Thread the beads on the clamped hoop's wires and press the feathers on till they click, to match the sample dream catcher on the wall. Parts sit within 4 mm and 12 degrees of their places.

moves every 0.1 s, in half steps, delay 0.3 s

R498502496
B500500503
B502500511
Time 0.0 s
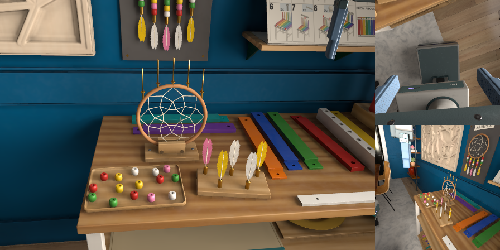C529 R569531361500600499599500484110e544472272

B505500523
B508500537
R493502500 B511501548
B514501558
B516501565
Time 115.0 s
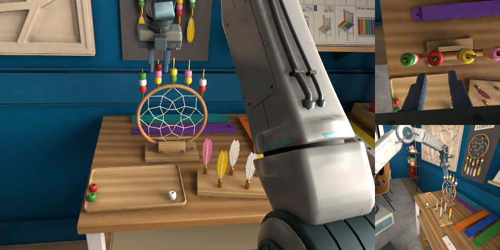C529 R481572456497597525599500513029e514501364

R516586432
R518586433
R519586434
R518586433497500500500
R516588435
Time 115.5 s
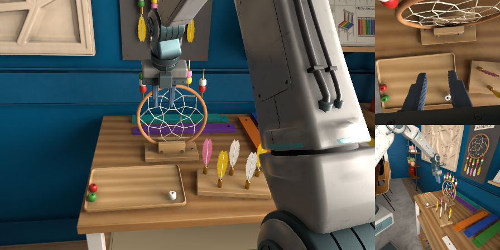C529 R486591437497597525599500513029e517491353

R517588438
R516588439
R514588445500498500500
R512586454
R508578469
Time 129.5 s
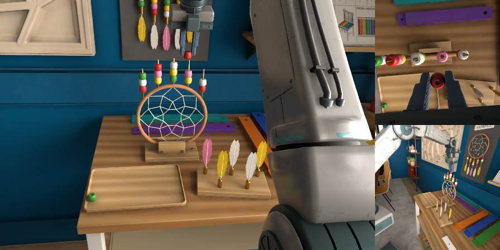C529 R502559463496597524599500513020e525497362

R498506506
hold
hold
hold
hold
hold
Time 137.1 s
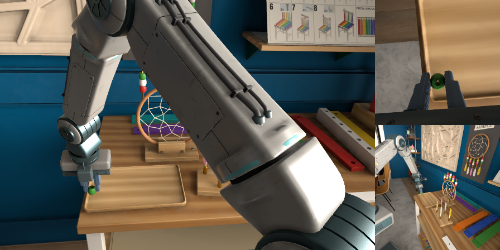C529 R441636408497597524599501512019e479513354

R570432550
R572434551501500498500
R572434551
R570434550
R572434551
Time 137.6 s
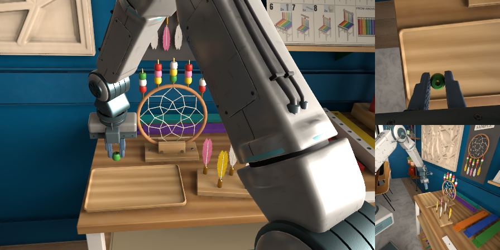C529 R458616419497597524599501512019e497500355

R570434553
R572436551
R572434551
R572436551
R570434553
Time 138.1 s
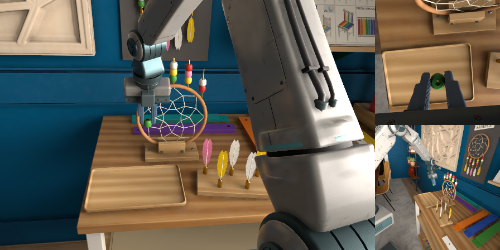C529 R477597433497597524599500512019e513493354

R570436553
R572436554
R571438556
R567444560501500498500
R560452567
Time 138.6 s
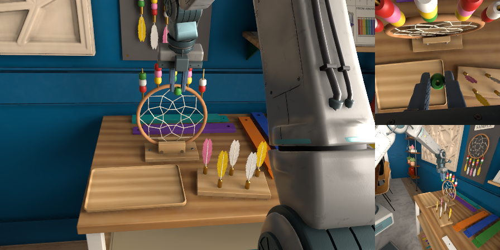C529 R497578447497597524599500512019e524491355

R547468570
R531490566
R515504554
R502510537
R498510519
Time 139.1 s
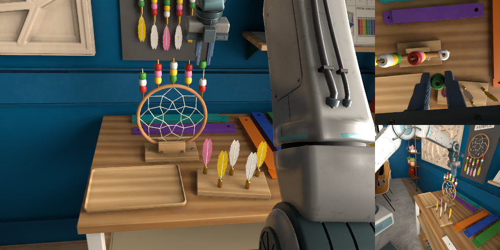C529 R513565464497597524599500513019e531497363

R498508506
hold
hold
hold
R498506499
R498512499
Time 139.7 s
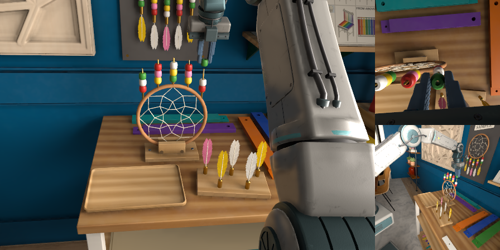C529 R514567471497597524599500513019e530505370

R498518499
R500524500
R500526500
R498530499
R498530499
R498524499
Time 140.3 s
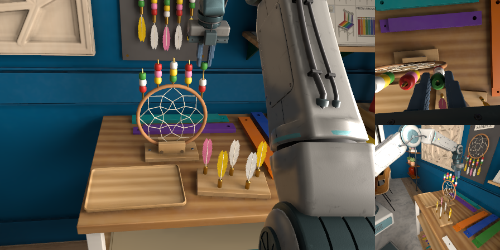C529 R514570471497597525599500513019e530505370

R498518499
R498510499
R498506499
hold
hold
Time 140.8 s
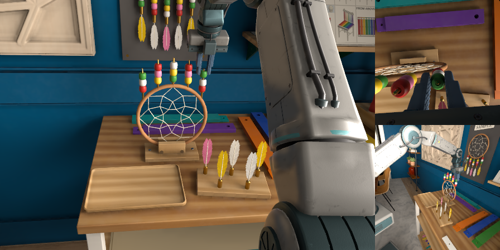C529 R514576471497597525599500513019e530506371

R498502499500500500510
R498502499500500500508
hold
hold
R500502497
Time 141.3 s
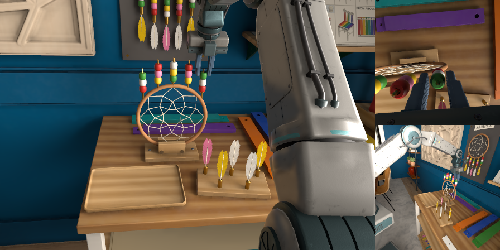C529 R514577471497597524599500513028e530506371

R502498481
R505496464
R514500438
R524510418502502501500
R536524409506502502500
R543536410510504500500e526442425
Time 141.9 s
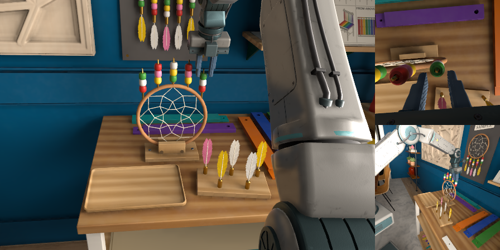C529 R515576465497597525599500513027e531502368

R548544413512506501500
R551548416514506501500
R551550416514506501500
R550550417516506502500
R550550420516506502500
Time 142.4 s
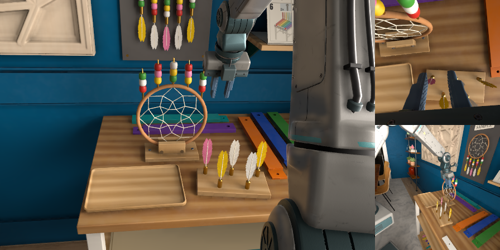C529 R526584442497594533600500509027e537487349

R549554422516506499500
R544564428516506499500
R538574436517506500500
R531586448516506502500
R523596460514506501500
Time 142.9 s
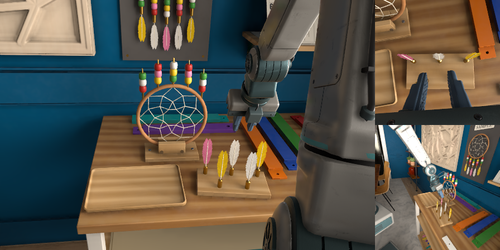C529 R540598420499588547600500503027e541480337

R515600474511506498500
R509596484510504497500
R503584492506502499500
R498568496
R496548499
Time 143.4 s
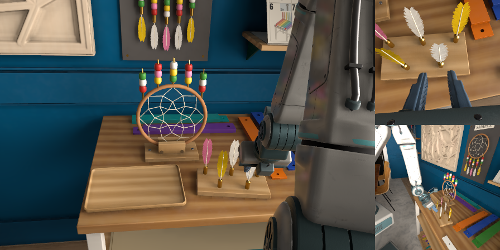C529 R547622409501581558600500498027e545489351

R494530501
R494516501
R492506501
hold
hold
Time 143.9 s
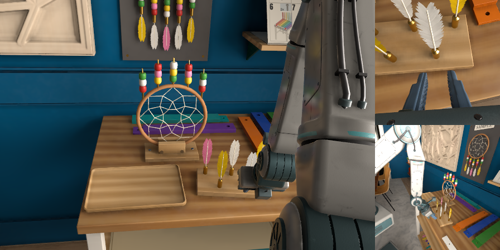C529 R548636408501580560600501497027e546502367

hold
hold
R486504502
R486504502
R488504503
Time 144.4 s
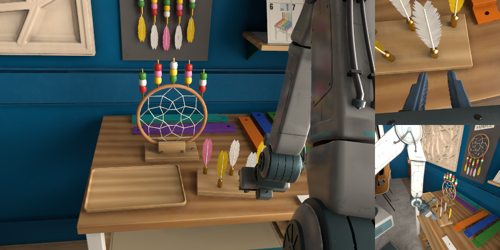C529 R549636408501580560600501497027e544503368

hold
hold
R499508512
R500512523
R502518534
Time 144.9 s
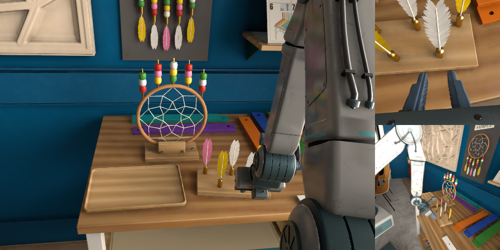C529 R546636408501580560600500497027e542503368

R502522541
R499522542
R498520536
R498514526
R497510518
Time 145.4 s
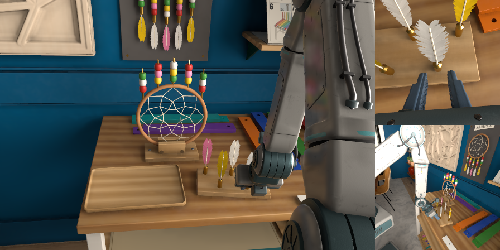C529 R548640416501580560600500497027e542506371

hold
hold
hold
hold
R496504502
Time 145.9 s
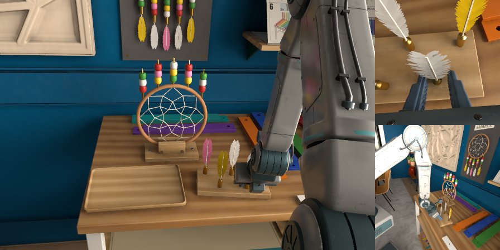C529 R548642421501580560600500497027e542509373

R499504502
R502504501
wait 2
R497504500
hold
R497504500500500500473
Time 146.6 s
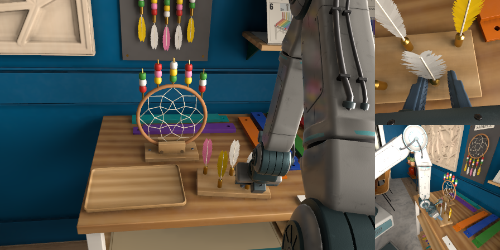C529 R549642421501580560600500498027e543509373

hold
R494502501
hold
R494500501
R496486502
R496468502
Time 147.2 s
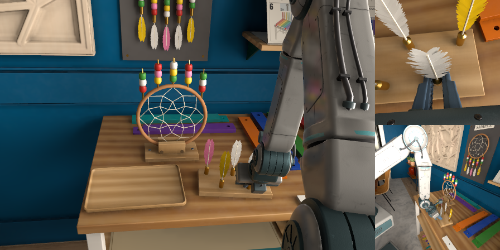C529 R549642421501580560600500498012e543509373

R492442504
R486422509
R476410515501498498500
R468406523501496498500
R459408532500496500500
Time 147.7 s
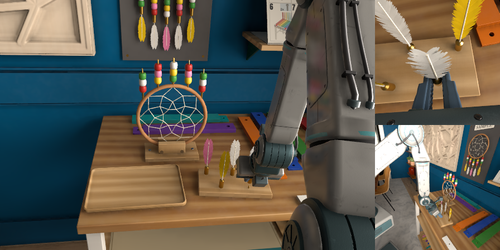C529 R549634421501580560600500497012e542503368

R451414538500494500500
R445418544500494500500
R441422546500496500500
R438426546500496500500
R435428546498494499500
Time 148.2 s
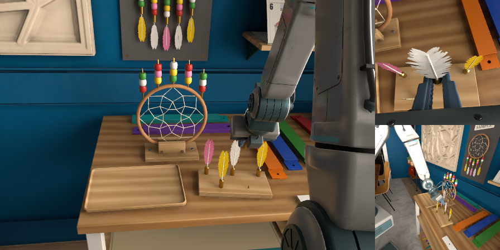C529 R541609428499579561600500501012e535487349

R425428546498492499500
R427426548501494498500
R425426546500494500500
R434428548500494500500
R444428551500494500500
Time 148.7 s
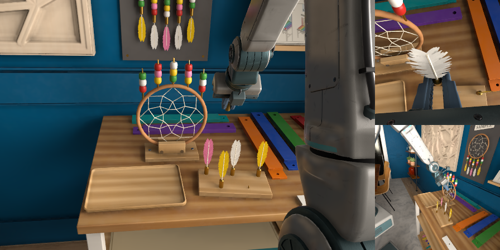C529 R528586440497580560600500505012e526482340

R448430553
R454440561500498503500
R464452565
R482472564
R488492556
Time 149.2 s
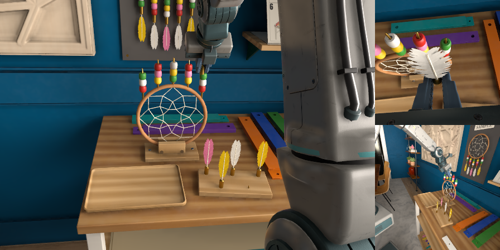C529 R510565453495580560599499510012e523482339

R484506541
R485510526501498498500
R492508511
hold
hold
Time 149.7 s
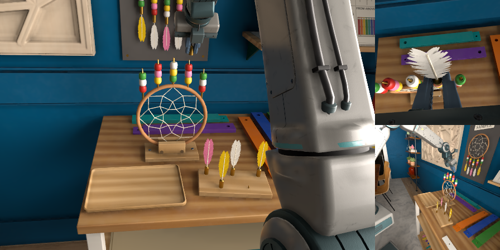C529 R503559468493580560599500511012e521488350

hold
hold
hold
R500502500
R501502498
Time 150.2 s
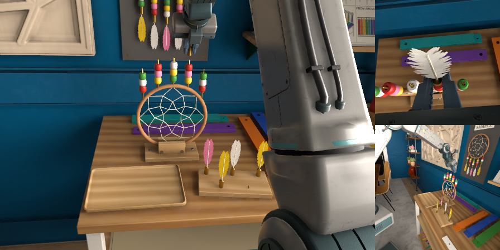C529 R502559469493579561599500511012e521489351

hold
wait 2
R499504502
R499506502
R499510502
R499510502
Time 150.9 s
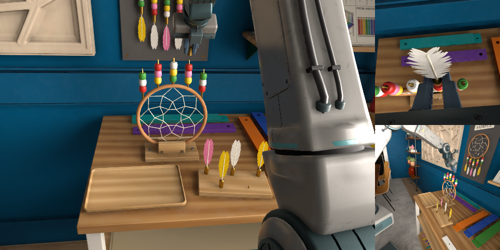C529 R503559469493579561599500511012e521489351

R499510502
R500510500
R500512500
R500512500
R497512500
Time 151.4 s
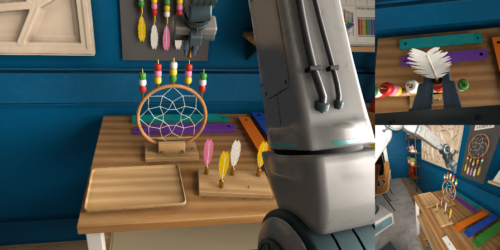C529 R503561470493579561599500511012e521490352

R498510499
R498510499
R500512500
R499512502
R500510500
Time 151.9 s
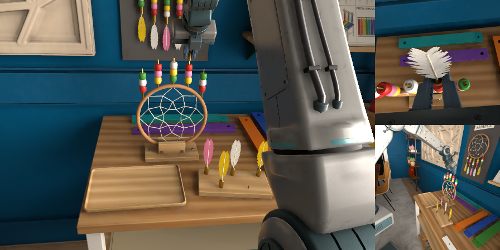C529 R503563470493579561599500511012e520490352

R500508500
R499510502
R499510502
R499512502
R499516502
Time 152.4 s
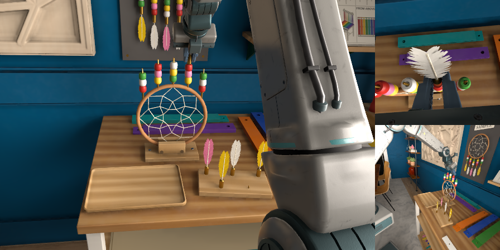C529 R503566470493579561599500511012e520490353

R499516502
R499520502
R499522502
R499504502
hold
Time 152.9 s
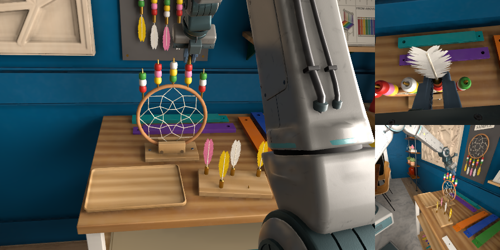C529 R503566470493579561599500511012e520491353

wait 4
R500502500
R500500500
hold
hold
R499500502500500500515
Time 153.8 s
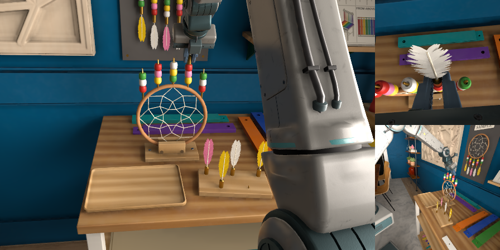C529 R503566470493579561599500511012e520490353

hold
hold
R498502499
R500500490
R502498474
R507502450
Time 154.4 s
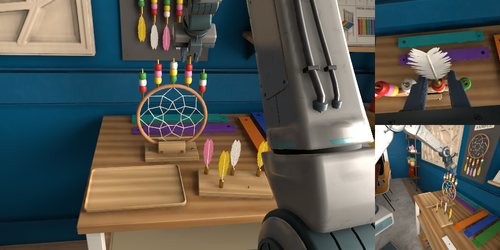C529 R503566470493579561599500511027e520490353

R515510426
R524526415500502500500
R530544413500504500500
R535560416498504499500
R538566419498504499500
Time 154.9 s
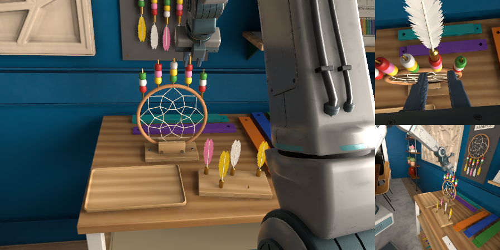C529 R505566458493579561599500511027e522485345

R539568422498506499500
R539570422499506502500
R536570425499506502500
R538572426498506499500
R534578431498506499500
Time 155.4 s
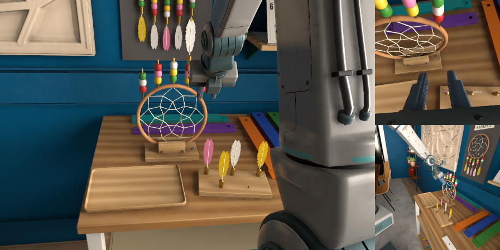C529 R515583435496579561600500507027e523480334

R530586440498506499500
R526594452500506500500
R520602460500506500500
R514602471498506499500
R509600482
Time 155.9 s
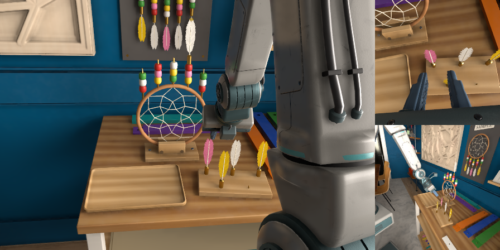C529 R524603417499580561600500501027e523481337

R504592488499502502500
R503578492
R502556497
R498538499
R498522499
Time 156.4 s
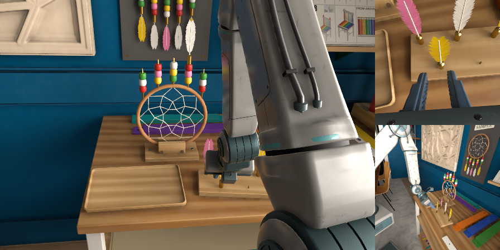C529 R528629412501580560600500498027e517496359

hold
hold
hold
hold
R502512514
R504520528
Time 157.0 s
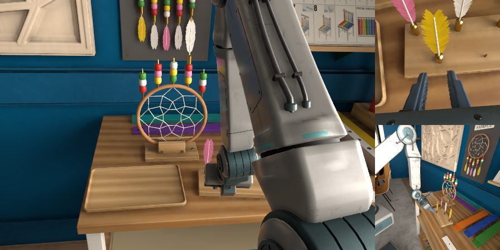C529 R528636411501580560600500498027e516504367

R507526538
R504526541
R502520534
R500514523
R500506510
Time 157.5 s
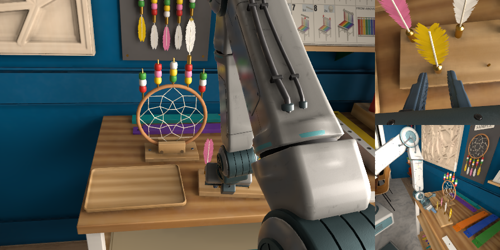C529 R529640417501580560600500497027e516507370

hold
hold
R500502500501500498473
hold
hold
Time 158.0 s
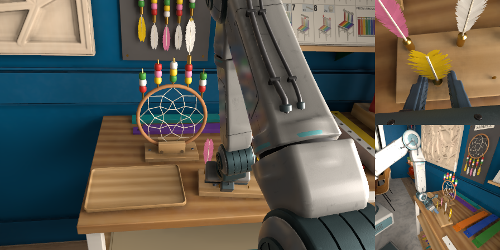C529 R529642422501580560600500498027e517510373

hold
R498494499
R498480499
R499456502
R497432508
R495416514500498500500
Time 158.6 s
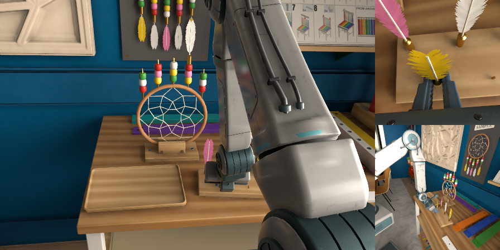C529 R529641422502580560600500498012e516510372

R490408520500496500500
R488406529500496500500
R484408538500494500500
R482410544500494500500
R482414551500494500500
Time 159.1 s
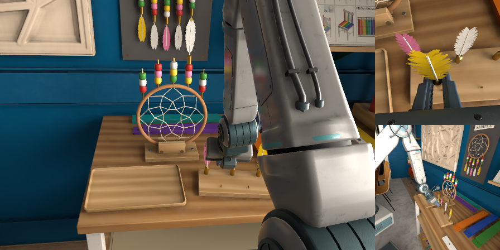C529 R528622424501580561600500499012e520495358

R479416554500492500500
R478418556502492501500
R480418557502494501500
R480418557501494498500
R477420560501494498500
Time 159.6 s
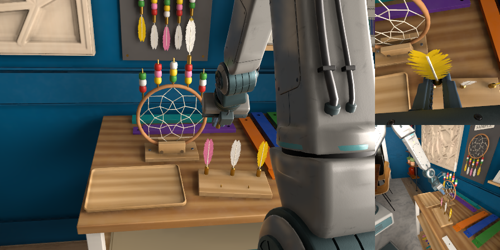C529 R524598436497580560600500505012e527484345

R478422563502494501500
R480432567502494501500
R479444572
R480464570
R483486562
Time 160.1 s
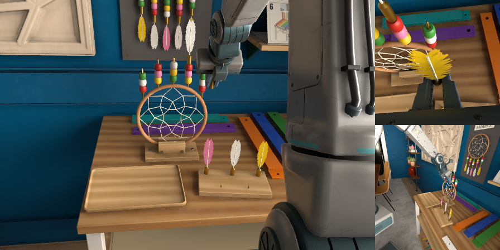C529 R518575452494579561599500511012e533483343

R490502547
R494508531
R497508518
hold
hold
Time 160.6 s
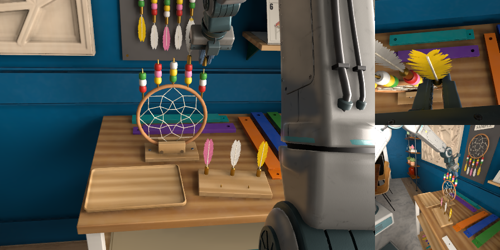C529 R514566469493579560599500512012e532489353

hold
hold
R500504500
R500508500
R500510500
